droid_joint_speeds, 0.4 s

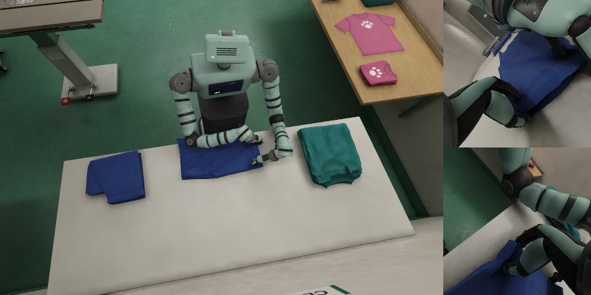R joints 65 13 -53 101 84 -94 24, 389 126 14, 0 -7 -100, 4 100 -7, 35, tips 12 14 104, 18 62 105, 4 61 105. L joints 45 16 0 95 109 -133 -6, 513 122 15, 0 -7 -100, -3 100 -8, 34, tips 13 -17 104, 18 -63 105, 3 -64 105. Torso joints 170. Base. Camera 833 -152 1147, -37 7 -93, 18 98 0

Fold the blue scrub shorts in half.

[-0.02, 0.02, 0.01, 0.03, -0.01, 0.01, -0.01, 0.72, 0.000, 0.008, 0.000, 0.000, -0.014, 0.000, 0.000, -0.013, 0.000, 0.01, 0.00, -0.02, 0.01, -0.02, 0.00, 0.02, 0.74, 0.000, -0.010, 0.000, 0.000, 0.012, 0.001, 0.000, 0.011, -0.002, 0.000, 0.000, 0.000, 0.000]
